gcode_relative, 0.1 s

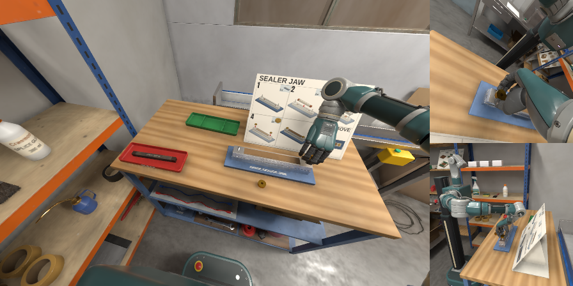R 502 -263 99, 1 0 -100, -98 20 -1, 20, tips 15 31 124, 21 65 125, 4 67 125, -13 61 122, -27 63 109. Base. Camera 131 13 519, 65 14 -75, 21 -98 0

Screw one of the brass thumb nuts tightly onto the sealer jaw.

G91 G1 X0.0 Y1.0 Z-0.3 A0.0 B0.0 C0.0 S5.6
